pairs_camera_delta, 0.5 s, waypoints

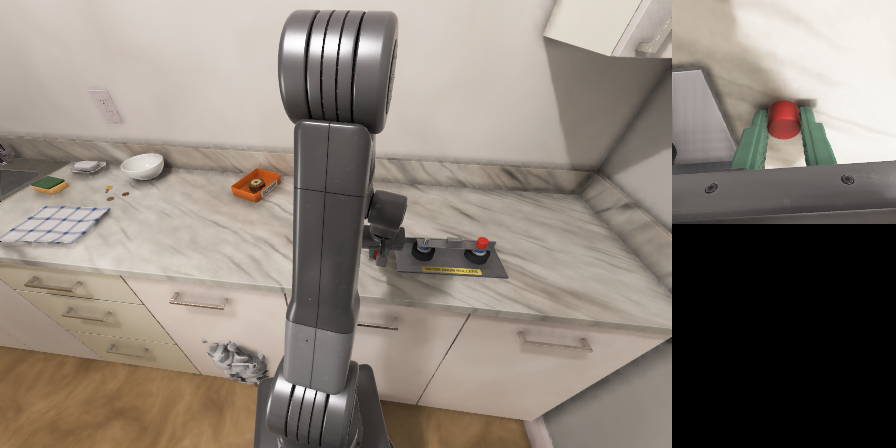R 121 86 791, 3 52 85, -100 -5 6, 27. Base. Camera 600, 0 -75 -66

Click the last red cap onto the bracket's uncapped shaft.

position x=+41 y=-47 z=-43 rotation rx=+0.1 ry=+0.1 rz=+0.0 grip=-26 | base forward=+0 left=+0 turn_left=+0.0
